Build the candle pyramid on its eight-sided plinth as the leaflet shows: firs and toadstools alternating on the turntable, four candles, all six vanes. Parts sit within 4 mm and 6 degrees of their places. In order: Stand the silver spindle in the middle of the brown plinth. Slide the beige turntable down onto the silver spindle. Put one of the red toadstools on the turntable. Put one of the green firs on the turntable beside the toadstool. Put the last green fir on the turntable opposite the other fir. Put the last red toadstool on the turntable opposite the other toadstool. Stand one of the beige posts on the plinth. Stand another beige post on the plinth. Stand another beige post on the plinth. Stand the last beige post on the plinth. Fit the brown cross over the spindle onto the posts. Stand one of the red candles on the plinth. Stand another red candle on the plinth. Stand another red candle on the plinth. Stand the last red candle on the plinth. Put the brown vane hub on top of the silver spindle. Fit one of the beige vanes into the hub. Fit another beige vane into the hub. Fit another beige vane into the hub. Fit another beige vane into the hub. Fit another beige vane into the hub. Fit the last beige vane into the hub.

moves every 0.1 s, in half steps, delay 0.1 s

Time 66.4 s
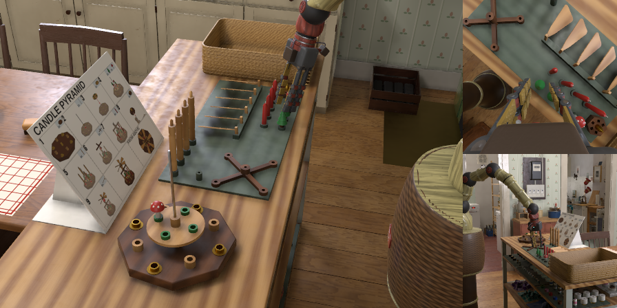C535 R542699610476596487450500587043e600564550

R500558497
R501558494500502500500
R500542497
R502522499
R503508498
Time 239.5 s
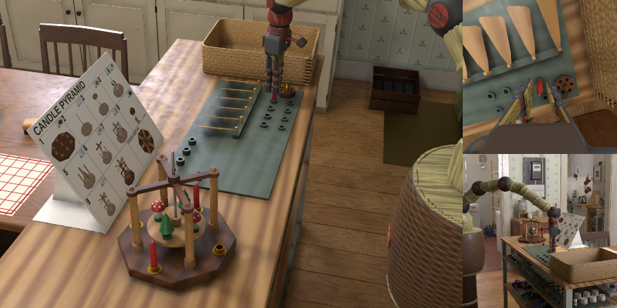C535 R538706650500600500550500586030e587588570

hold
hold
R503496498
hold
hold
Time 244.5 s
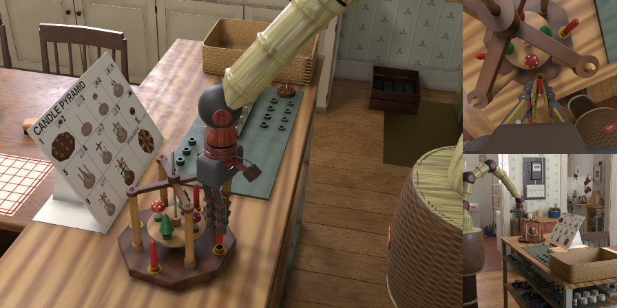C535 R495694472500600500561500579011e572552479

hold
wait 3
R501496502
R502496503
R502496506
hold
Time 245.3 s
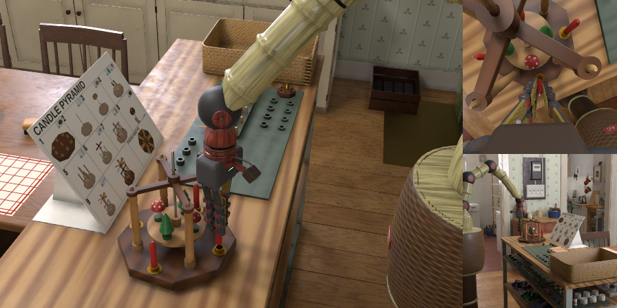C535 R495695472500600500561500579011e571553479

hold
hold
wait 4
R506500501
R506504501
R506508501
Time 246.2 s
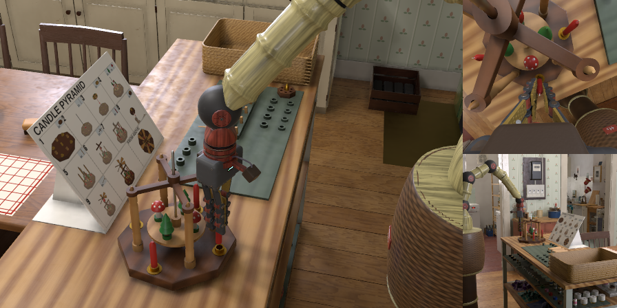C535 R495695473500600500561500579011e571553479

R504508502
R503506500
R503502500
R503502500
R504504502
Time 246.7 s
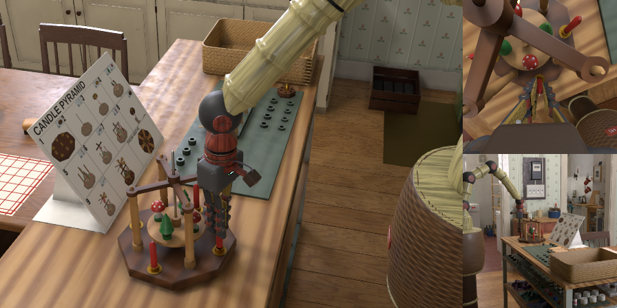C535 R495697472500600500561500579011e570554479

R504506502
R501506502
R503504500
R503500500499500498500
hold
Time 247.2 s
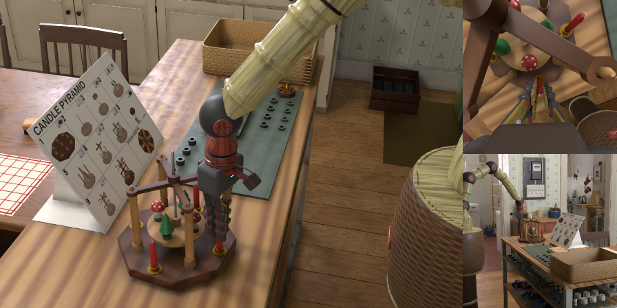C535 R495700472500600500561500579011e569555479

hold
R504496502
hold
hold
R506496501
hold
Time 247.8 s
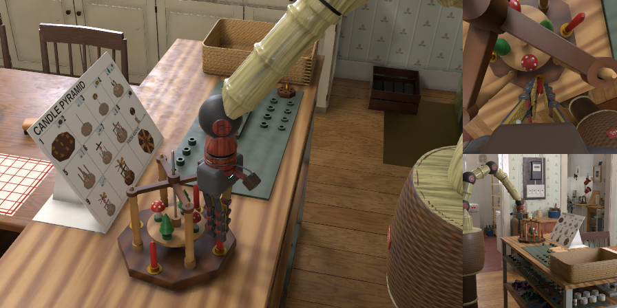C535 R495700472500600500561500579011e569555479

hold
R506500501
R504504502
R504504502
R504504502500500500519
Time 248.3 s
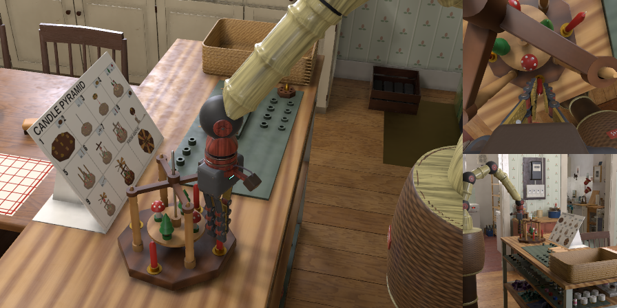C535 R495700472500600500561500579011e569556479

hold
hold
hold
hold
hold
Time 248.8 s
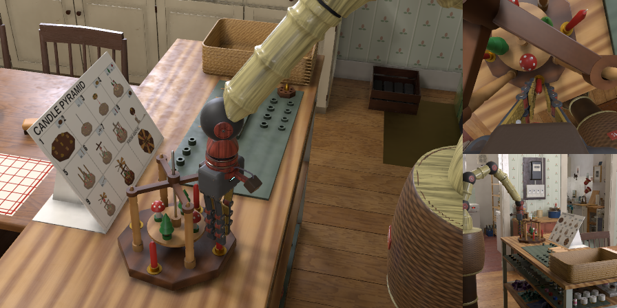C535 R496701472500600500561500579019e569556479

hold
hold
hold
hold
hold
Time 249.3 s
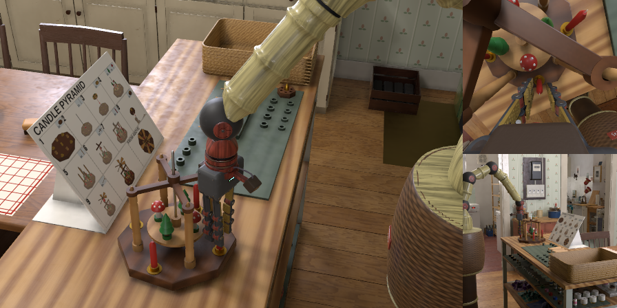C535 R496701472500600500561500579031e569556479

hold
hold
hold
hold
hold
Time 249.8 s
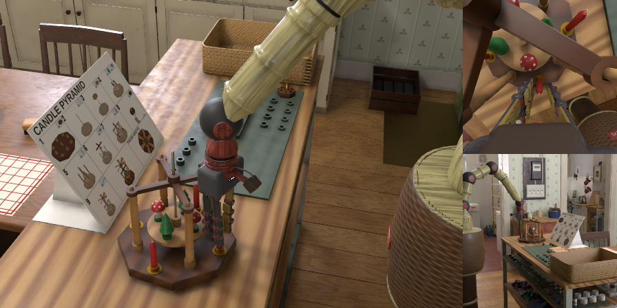C535 R496701472500600500561500579031e569556479

hold
R503486500
R504472502
R504450502
R506434505
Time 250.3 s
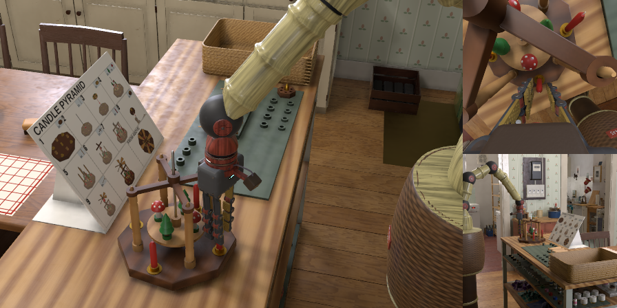C535 R496699472500600500561500579031e570555479

R522432516500502500500
R541440532500504500540
R568456554499506498500
R587472570499508498500
R600488578500510500500
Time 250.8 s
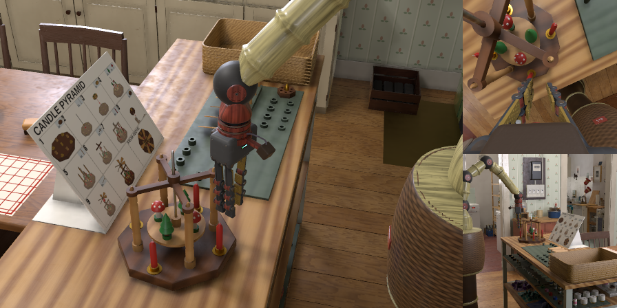C535 R504684479499600500563501577031e583544483

R601498583502510499500
R599504589500510497500
R589506596500512497500
R579506606502512499500
R566506613502512499500
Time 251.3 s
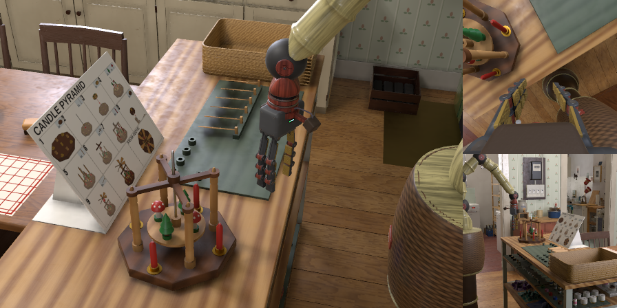C535 R527683499499600499570501572061e599537491

R556506620502512499500
R547506624503512498500
R536506626503512498500
R529508629502512499500
R520508631502512499500
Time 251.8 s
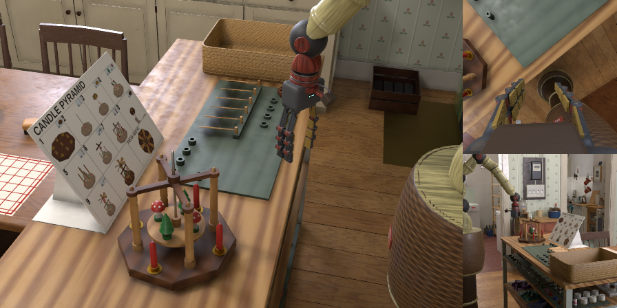C535 R542685534499600499578501563071e604538503

R516506632503512498500
R511506632504512499500
R508506632503512500500
R508506632502512499500
R508506632504512499500
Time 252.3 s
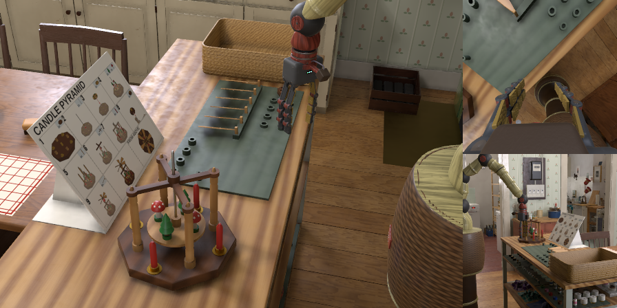C535 R546688569499600498584501554071e600543521

R508506632504512499500
R509506629503512500500
R507506630503512500500
R507506630503512500500
R507506630503512500500
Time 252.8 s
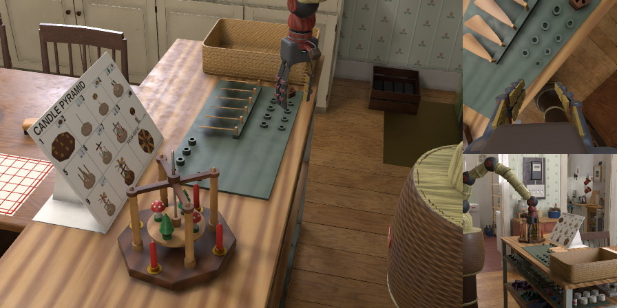C535 R547690604500600498590501544071e597554540

R509506629503512498500
R509506629503512498500
R507508630503512500500
R508514627503512500500
R509522622503512500500
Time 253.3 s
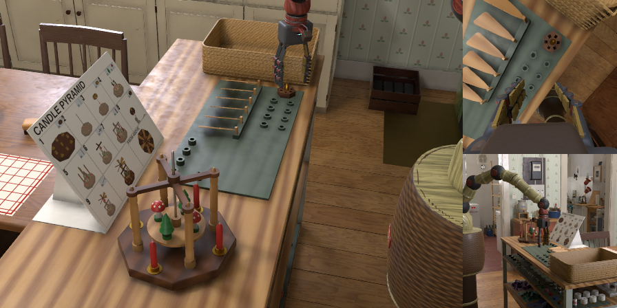C535 R548692635500600498594500535071e595570561

R506534601503510500500
R504542578503508500500
R504542546
R502534520
R501520504
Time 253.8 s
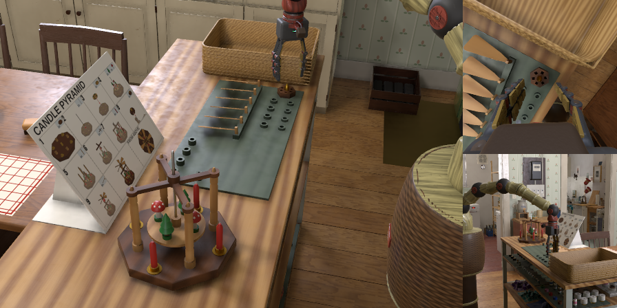C535 R550701663500600498597500526071e594593576

R500510500
hold
hold
hold
R502496496
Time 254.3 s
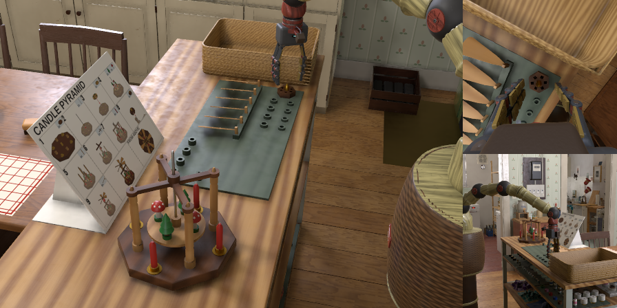C535 R550705665500600499597500526071e593596578

hold
hold
hold
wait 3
R500496493
hold
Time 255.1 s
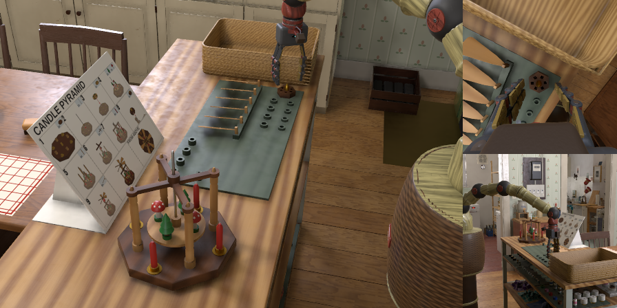C535 R550705665500600499597500526071e593596577

R501494494
R502494496
hold
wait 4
R502504496501500502500
R502514496
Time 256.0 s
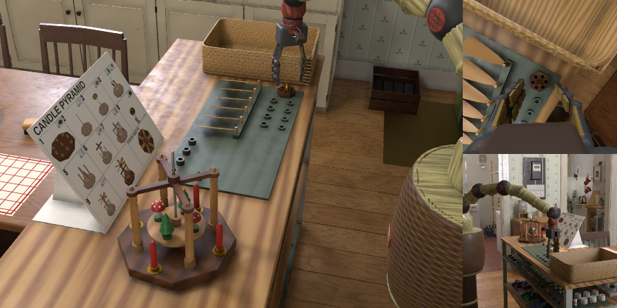C535 R549705664500600499597500526071e593595577

R502530496501502502500
R500538497
R500538497
R500526497
R502514496
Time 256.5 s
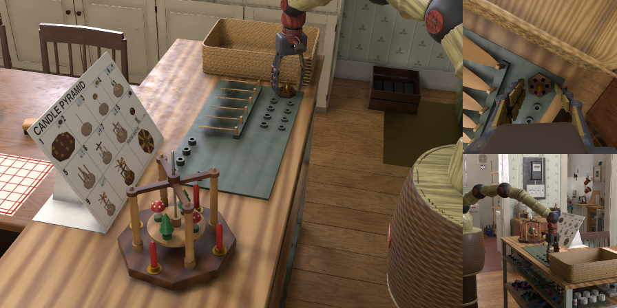C535 R549714664499600500597501525071e593600578

R502504496
hold
R502496496502500499460
R500496497502500499460
R500496497501500502460
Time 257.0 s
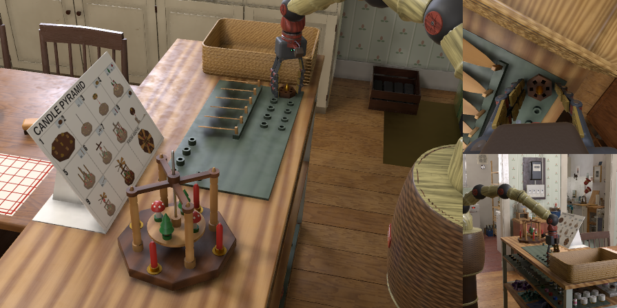C535 R549716664499600500597501525071e593601579

hold
hold
hold
R502496496500500500460
R502496496500500500460
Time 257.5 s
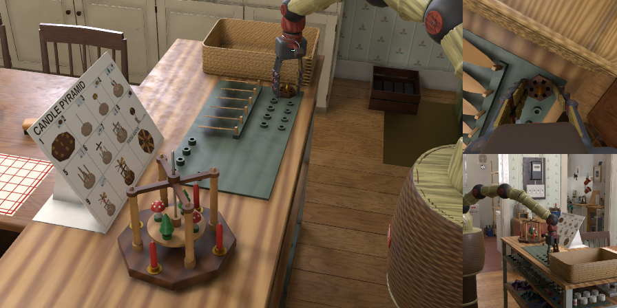C535 R549716664499600500597501525060e593600578

R502496496500500500490
R502496496500500500490
R500496497500500500490
hold
hold
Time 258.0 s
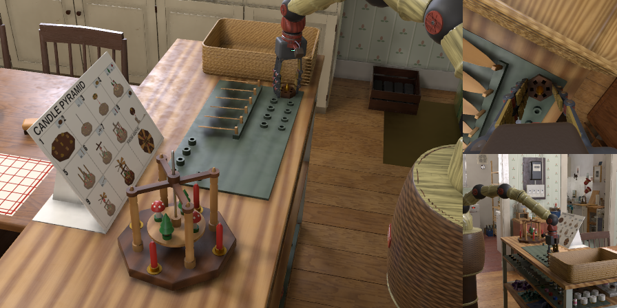C535 R549716664499600500597501525053e593601578

R503496498
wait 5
R500486497
R501472494
R497450485500502500500
R491436470500504500500
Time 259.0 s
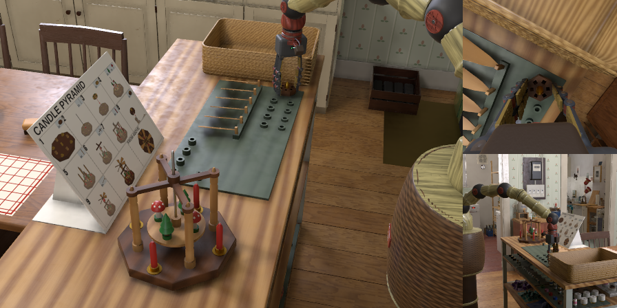C535 R549714664499600500597501525053e593599578

R480426445500510500500
R470426421500516500500
R462434402499518498500
R457444393499520498500
R455452389497522500500
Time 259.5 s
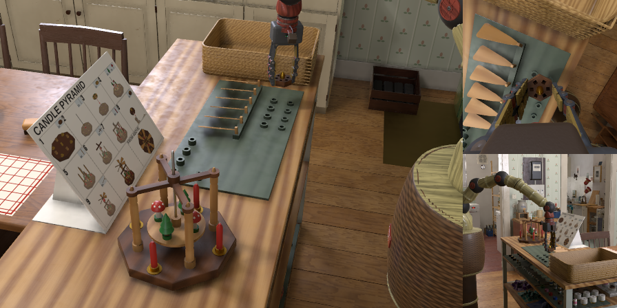C535 R542696645499600501599501513053e591579566

R455454389497522500500
R457454388497520500500
R457456388498520501500
R457454388498522501500
R456454387497522500500
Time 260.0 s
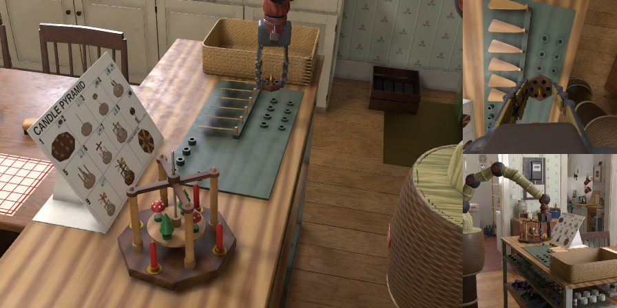C535 R530685615499600502600501493053e589561547

R454454388497522500500
R454456388498522501500
R455456389498522501500
R457454388498522501500
R456454387497522500500
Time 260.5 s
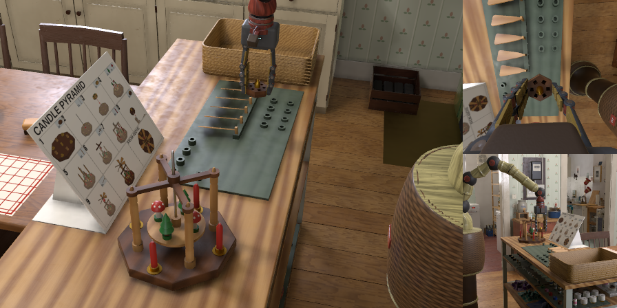C535 R519675589499600502597501475053e588550529

R456454387497520500500
R454454388498520501500
R455454389498522501500
R455454389498522501500
R455456389497522500500
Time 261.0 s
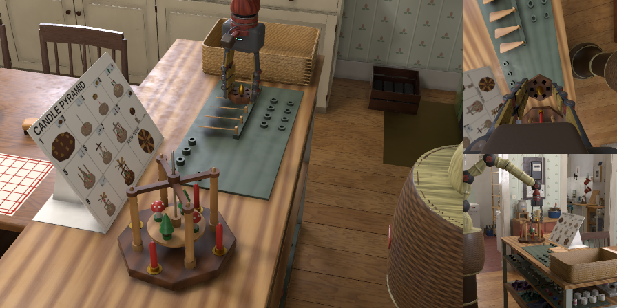C535 R508663559499600502590502457053e589542513

R454454388498522501500
R455454389498522501500
R455456389498520501500
R455456389497520500500
R455454392498522501500
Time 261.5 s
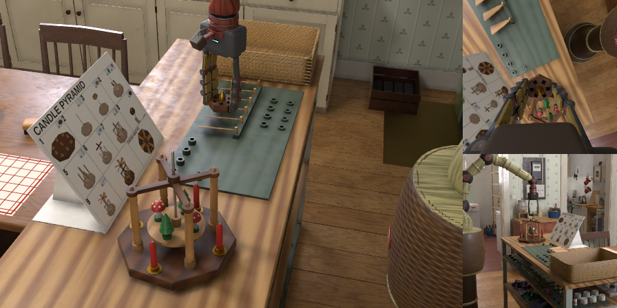C535 R494651526499600502579502438053e588539500

R455456392498522501500
R457462393498520501500
R458472397498520501500
R466490411498518501500
R473508431497514500500
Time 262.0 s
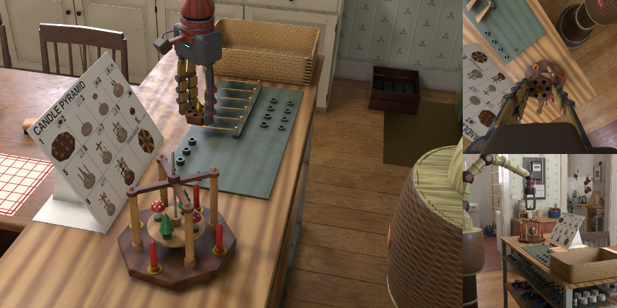C535 R483642497499600502565502424053e584539490

R484520460498508501500
R494526482498504501500
R502518496
R503508500
hold
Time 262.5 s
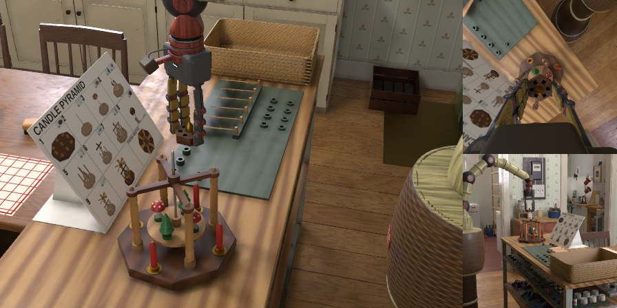C535 R479647489499600501561501421053e579542486

hold
hold
hold
hold
R505496507
R506498508
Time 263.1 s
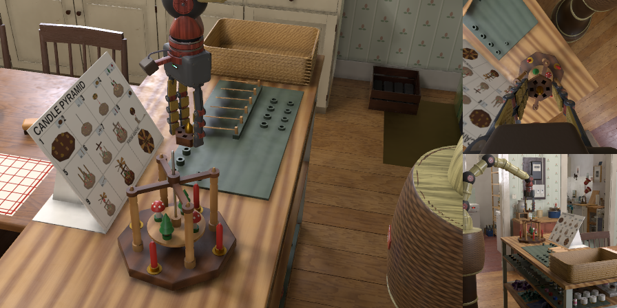C535 R479648488499600501561501421053e579542486

hold
hold
hold
hold
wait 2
R498496497
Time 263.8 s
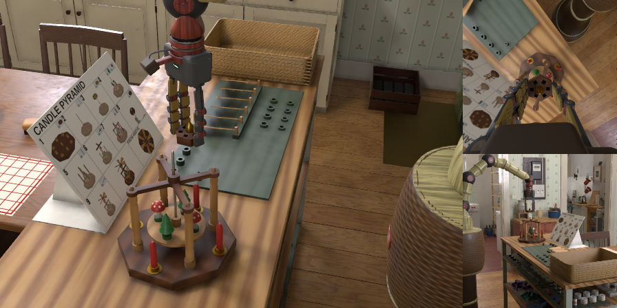C535 R479648489499600501561501421053e579542486

R490496493
R478496484
R470496475498500501500
R470498475
R476500480
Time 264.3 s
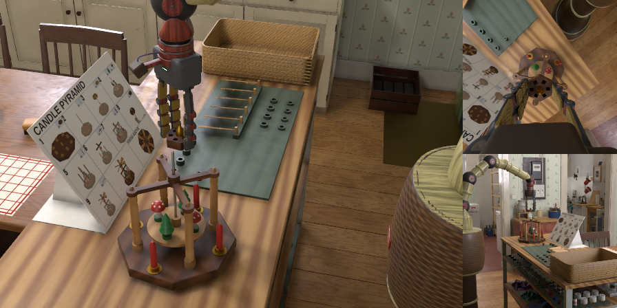C535 R474648485499600501561501421053e575544485

R487502489
R498504497
R504504502
R504504502
R503506500
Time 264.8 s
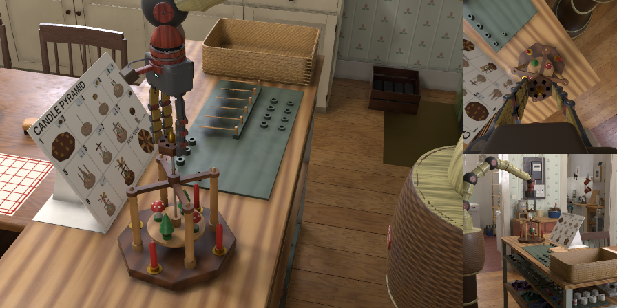C535 R471650483499600501561501421053e572546484

R503508500
R503508500
R504508502
R504504502
hold
